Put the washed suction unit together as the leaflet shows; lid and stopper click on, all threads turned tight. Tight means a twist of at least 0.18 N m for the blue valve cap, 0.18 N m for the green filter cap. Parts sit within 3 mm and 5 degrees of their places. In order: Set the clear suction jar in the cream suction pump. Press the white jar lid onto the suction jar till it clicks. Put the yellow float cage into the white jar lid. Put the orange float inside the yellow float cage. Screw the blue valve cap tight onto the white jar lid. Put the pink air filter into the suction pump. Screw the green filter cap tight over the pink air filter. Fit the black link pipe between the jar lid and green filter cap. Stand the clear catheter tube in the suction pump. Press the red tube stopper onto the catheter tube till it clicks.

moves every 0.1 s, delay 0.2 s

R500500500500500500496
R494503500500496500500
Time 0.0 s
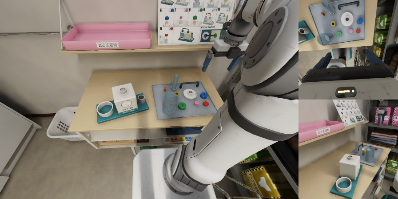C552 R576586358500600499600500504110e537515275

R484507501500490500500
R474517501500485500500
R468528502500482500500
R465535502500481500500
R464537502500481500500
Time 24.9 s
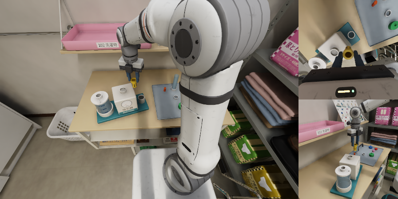C552 R475610368501600500597499474035e519519292

R444498486
R444499486
R443500486500499501500
R443500486
R451504488
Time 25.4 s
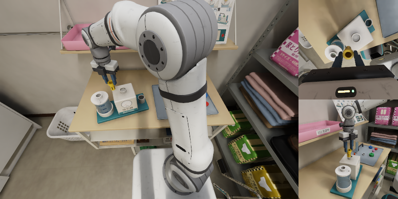C552 R445608361501600500597499475035e507523295

R465511491
R481513495
R493508498
R499502500
hold
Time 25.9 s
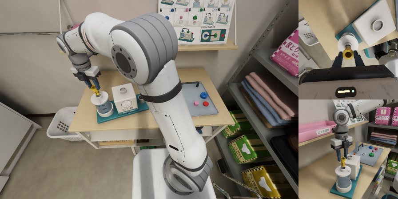C552 R426612357500600500597500475035e495528298

hold
hold
R501504500
R501508500
R501510500
R500510500
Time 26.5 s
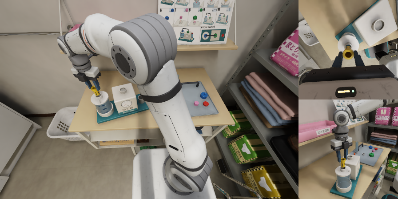C552 R426613357500600500597500475035e495528299

R500513500
R500517500
R500519500
R500518500
R500513500
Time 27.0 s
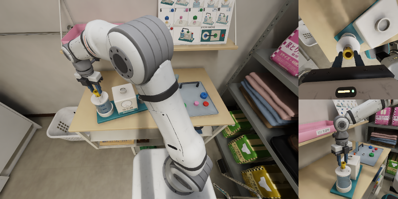C552 R427621357500600500597500475035e493529300

R500508500
R500503500
hold
hold
R500500500500500500512
hold
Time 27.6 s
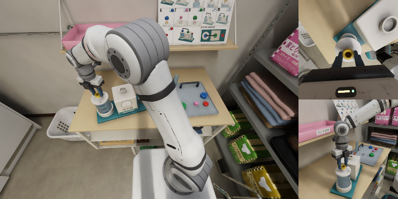C552 R427626357500600500597500475035e492531301

hold
hold
R502493500
R505480502501500500500
R517476508501500500487
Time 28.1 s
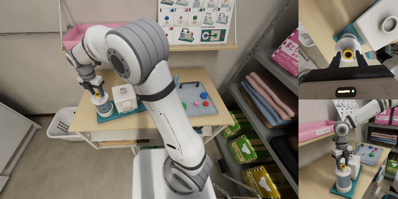C552 R427626357500600500597500475047e492531301

R534484516502501499500
R547494523502501499500
R552497525502501499500
R552498524502501499500
R551498524503501499500
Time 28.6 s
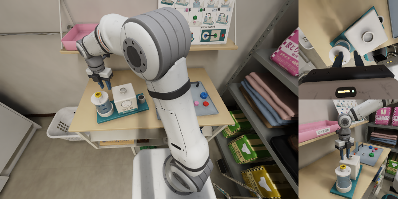C552 R442618364501600502597500474034e500526299

R551500524
R551503524502501499500
R550508524502501499500
R550511523503501499500
R549514523503501499500
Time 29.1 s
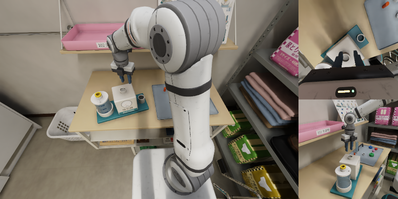C552 R468619376501600506596500473034e511523299

R548518523503501499500
R546523523502501499500
R545526521502501499500
R544527521503501498500
R543529520503501498500
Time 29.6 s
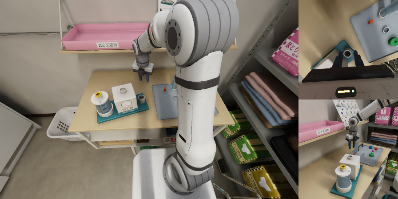C552 R493628388502600510596501471034e519523304

R543530520503501499500
R543531520
R543531520502501499500
R542530521503501499500
R535529517
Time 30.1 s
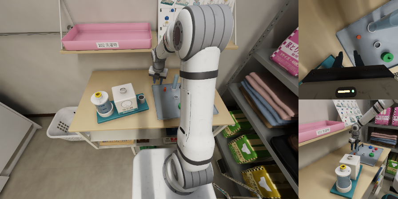C552 R516643398504599513595500470034e524528315

R524528511502501499500
R512522506
hold
R501501500
hold
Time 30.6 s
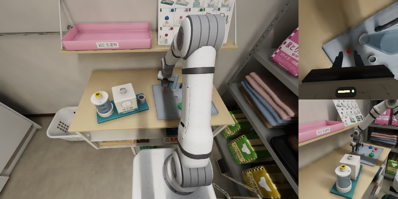C552 R529657404505599516595500469034e530535326

R500500500
R500503500
R501508500
R501512500500500500493
R501513500
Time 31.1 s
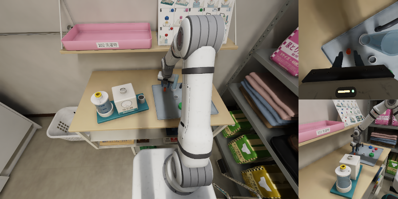C552 R529658404505598517595500469034e530535327

R500510499
hold
hold
hold
R500499500500500500487
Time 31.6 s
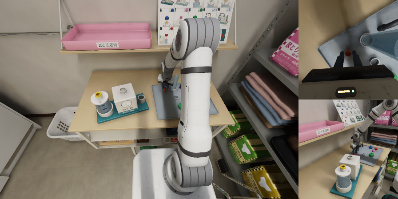C552 R529663404505598517595500469027e530537330

hold
R500500500
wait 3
R497493499500497500500
R492481496500493500500
R481469491500489500500
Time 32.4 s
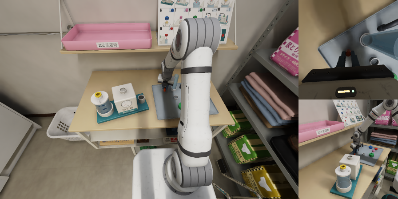C552 R529662404505598517595500469017e530537329

R469465486500485500500
R461465482500482500500
R459465481499481500500
R459464481499481500500
R459464481500481500500
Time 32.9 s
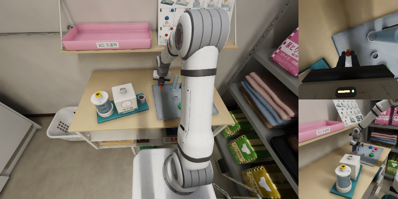C552 R518648399502598518599500490017e526530318

R459465480500482501500
R459466480500482501500
R457467481500481500500
R456469480500481500500
R455473479499481500500
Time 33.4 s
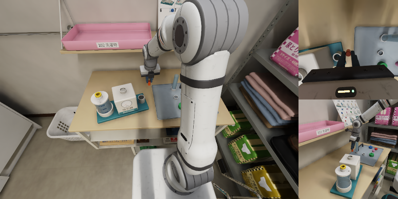C552 R497630389496598517597500523017e522523303

R454476478499482500500
R452479477500482501500
R450482476500481501500
R450486476500481500500
R449490477499481500500
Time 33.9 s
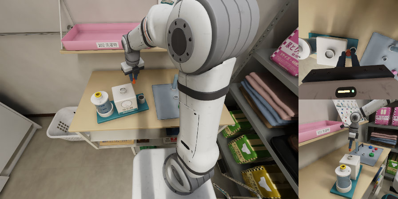C552 R473616378491598515584500554017e518520294

R449493476499482501500
R449495475500482501500
R449495475500482500500
R449495475500481500500
R456501479500484501500
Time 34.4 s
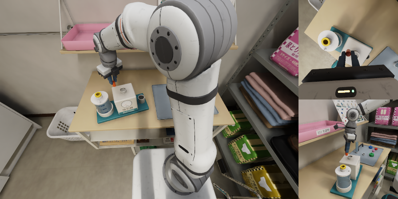C552 R446611366487599511562500579017e511521293

R469509485500489501500
R482511492500494501500
R493507497
R499502499
hold
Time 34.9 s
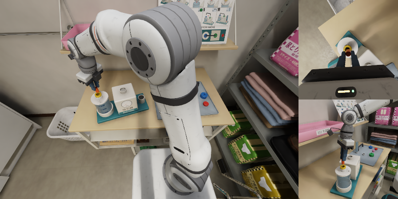C552 R427613357484598507541500591017e502524294

hold
R500504500
R500508500
R500510500
R500511500
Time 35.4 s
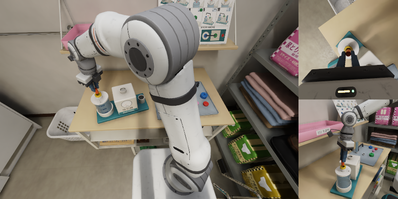C552 R426615357484598507541500591017e501524294

R500513500
R500515500
R500513500
R500508500
hold
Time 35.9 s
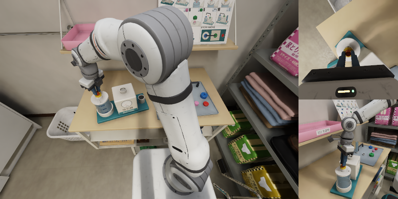C552 R427621357484598507541500591017e500525296

hold
hold
R500500500500500500512
hold
hold
hold
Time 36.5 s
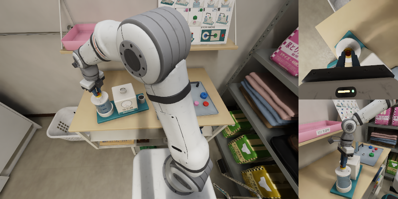C552 R426623357484598507541500591023e499526296

R506496500500499499500
R515489502500497499500
R530488505499495499535
R545496509499494499500
R555503511499493498500
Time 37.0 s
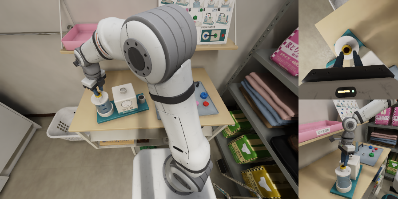C552 R430620357484599507538500592029e501525295

R558504511500492498500
R558504511500492498500
R558504511500492498500
R558505511500492498500
R558505511500492498500
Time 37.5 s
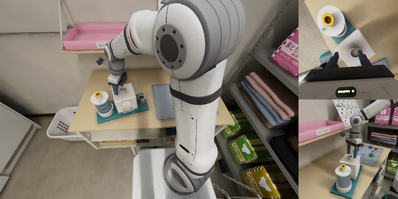C552 R459621362486599503526500597064e513520293

R558505511500493498500
R558506512500493497500
R558507512500492497500
R558508512500492497500
R558509511500492498500
